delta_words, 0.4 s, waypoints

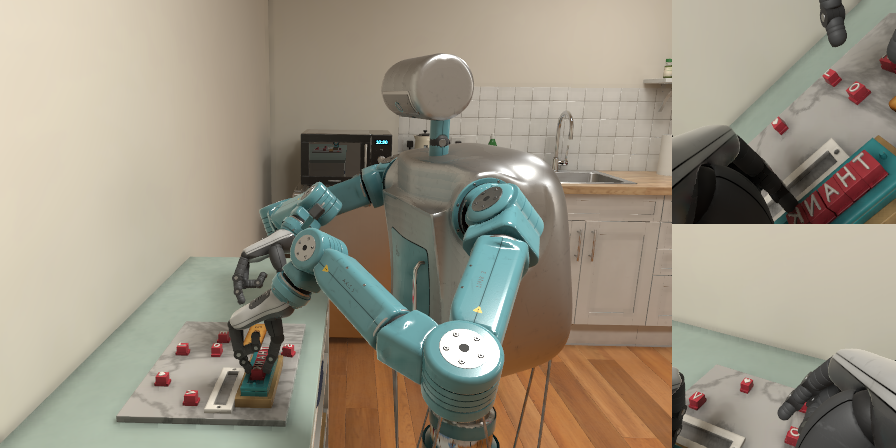R -139 360 941, -2 82 -57, -100 0 3, 29, tips 15 16 124, 15 77 125, 6 43 74. L -127 430 814, 0 100 0, 100 0 0, 7, tips 15 -29 124, 16 -58 125, 7 -45 63. Base. Camera 490, 0 23 97, 100 -1 0

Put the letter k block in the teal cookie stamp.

Rt500500500i500499500m500500500 L up 1 open 5t500504500i500496500m500500500 B500500500
